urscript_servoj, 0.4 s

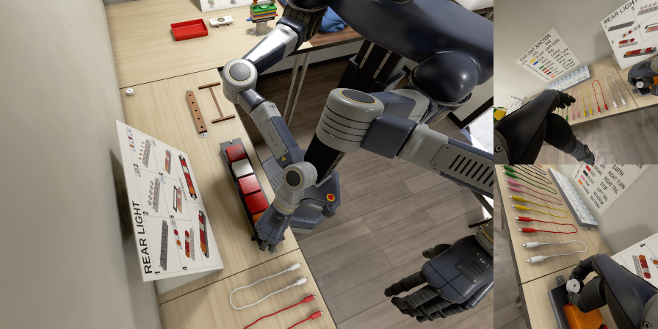R joints -17 81 -99 62 50 -62 72, 506 205 49, 0 -1 -100, 94 35 0, 19, tips 13 31 124, 24 65 125, 6 64 125, -10 40 60, -21 39 54. L joints -5 110 74 102 -75 -106 -93, 401 438 299, 0 0 -100, -100 0 0, 96, tips 15 12 123, 21 -106 124, 4 -106 125, -13 -107 122, -28 -104 102. Torso joints 542. Base. Camera 693 272 792, -33 -36 -87, -79 61 4
servoj([-0.2985, 1.4168, -1.7285, 1.0751, 0.8811, -1.0853, 1.2505]) # right
rq_move(205) # right
set_thumb([0.013, 0.031, 0.124]) # right
set_index([0.024, 0.065, 0.125]) # right
set_middle([0.006, 0.064, 0.125]) # right
set_ring([-0.010, 0.040, 0.060]) # right
set_little([-0.021, 0.039, 0.054]) # right
servoj([-0.0867, 1.9134, 1.2897, 1.7720, -1.3100, -1.8428, -1.6171]) # left
rq_move(0) # left
set_thumb([0.015, 0.012, 0.123]) # left
set_index([0.021, -0.106, 0.124]) # left
set_middle([0.004, -0.106, 0.125]) # left
set_ring([-0.013, -0.107, 0.122]) # left
set_little([-0.028, -0.104, 0.102]) # left
set_torso([0.542])
set_base([0.000, 0.000, 0.0000])

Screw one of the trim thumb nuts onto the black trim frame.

servoj([-0.3772, 1.4195, -1.7253, 1.0097, 0.8603, -1.2286, 1.4699]) # right
rq_move(247) # right
set_thumb([0.013, 0.065, 0.109]) # right
set_index([0.022, 0.051, 0.120]) # right
set_middle([0.006, 0.049, 0.118]) # right
set_ring([-0.010, 0.041, 0.057]) # right
set_little([-0.021, 0.040, 0.052]) # right
servoj([-0.0919, 1.9146, 1.2851, 1.7737, -1.3122, -1.8434, -1.6145]) # left
set_base([0.000, 0.000, 0.0006])
